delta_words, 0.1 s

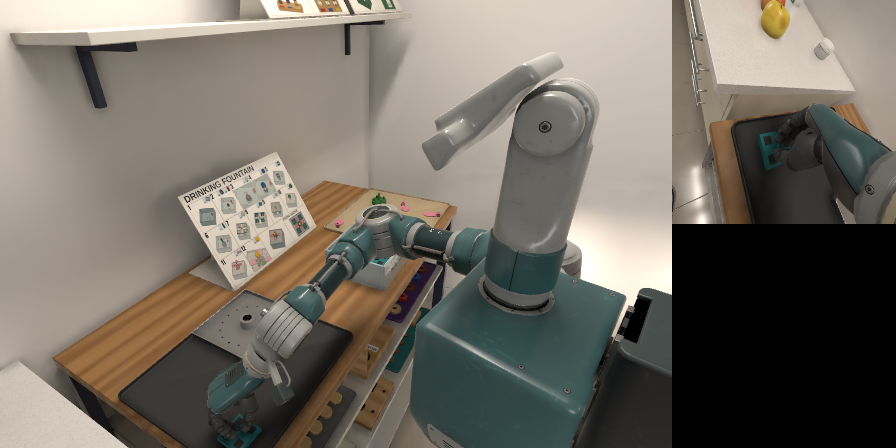R -198 648 433, 0 100 0, -97 0 -25, 7, tips 15 35 124, 24 56 125, 6 57 126, -10 40 62, -22 39 56. Base. Camera 1565, -2 48 88, 100 3 0

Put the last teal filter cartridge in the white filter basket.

R right 11 up 23 away 19 close 7t501506499i499498499m500496499r500500500l500500500 B500500500
